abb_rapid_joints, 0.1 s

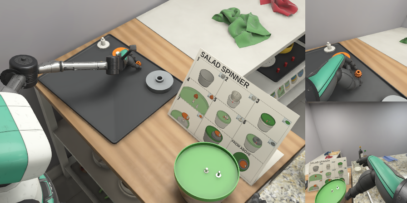R joints 21 61 26 119 -94 65 -136, 481 -305 1242, 38 69 -62, 92 -20 34, 96, tips 15 -12 123, 21 106 124, 4 106 125, -13 107 122, -28 104 102. L joints 62 66 -70 76 24 -53 134, 629 554 900, 65 -3 -76, -9 -100 -4, 19, tips 16 -23 124, 15 -71 126, 6 -44 74, -10 -40 66, -21 -39 60. Torso joints 271. Base. Camera 149 -546 2035, 30 58 -76, 90 -44 1
T_ROB_R: MoveAbsJ [20.7,61.5,25.6,118.9,-94.2,65.3,-136.2], vmax, fine, tool0;
T_ROB_R: g_MoveTo 96.0;
T_ROB_R: Set_thumb [15.0,-12.0,123.1];
T_ROB_R: Set_index [21.1,105.6,124.2];
T_ROB_R: Set_middle [3.9,106.3,125.3];
T_ROB_R: Set_ring [-12.5,106.7,121.6];
T_ROB_R: Set_little [-28.1,104.4,102.2];
T_ROB_L: MoveAbsJ [61.9,65.9,-70.3,75.7,23.7,-52.5,133.7], vmax, fine, tool0;
T_ROB_L: g_MoveTo 19.4;
T_ROB_L: Set_thumb [16.1,-22.8,124.4];
T_ROB_L: Set_index [15.1,-70.6,125.6];
T_ROB_L: Set_middle [6.0,-43.8,74.0];
T_ROB_L: Set_ring [-9.6,-40.1,66.3];
T_ROB_L: Set_little [-21.3,-39.2,59.8];
Set_torso [270.6];
Set_base [0.0,0.0,0.0];

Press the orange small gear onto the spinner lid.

T_ROB_R: MoveAbsJ [20.8,61.6,25.4,118.8,-94.2,65.2,-136.1], vmax, fine, tool0;
T_ROB_L: MoveAbsJ [61.9,65.7,-70.1,75.6,23.9,-52.7,133.4], vmax, fine, tool0;
T_ROB_L: Set_thumb [15.4,-22.7,124.2];
T_ROB_L: Set_index [15.3,-70.7,125.7];
T_ROB_L: Set_middle [5.9,-44.0,74.3];
T_ROB_L: Set_ring [-9.7,-40.1,65.5];
T_ROB_L: Set_little [-21.1,-39.3,59.8];
